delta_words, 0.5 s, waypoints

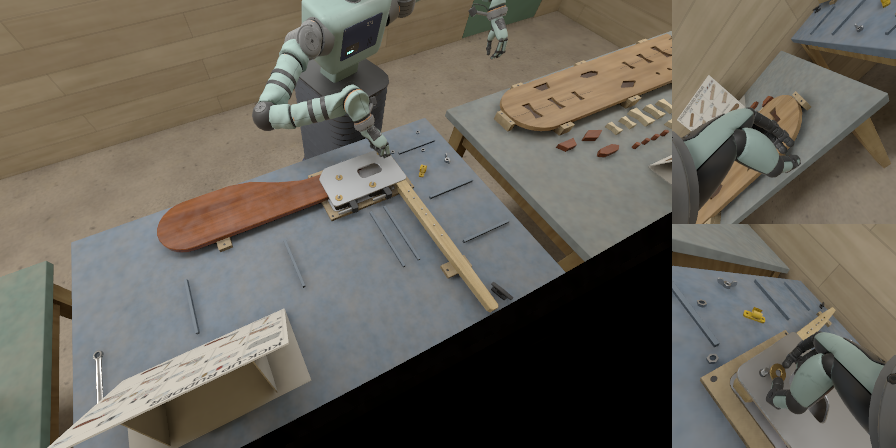R 127 785 751, 11 99 9, 63 0 -78, 9, tips 15 24 91, 15 54 91, 6 37 53. L 572 695 1165, 0 100 0, -46 0 89, 12, tips 13 -27 104, 18 -52 105, 3 -52 105. Base. Camera 845, -2 85 52, 100 3 0

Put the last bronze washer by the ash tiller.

R right 8 down 1 away 9 tipnear 4 tipleft 6 close 9t500507497i501493496m500500500 L right 0 tipaway 0 open 1t500500500i500500500m500500500 B500500500
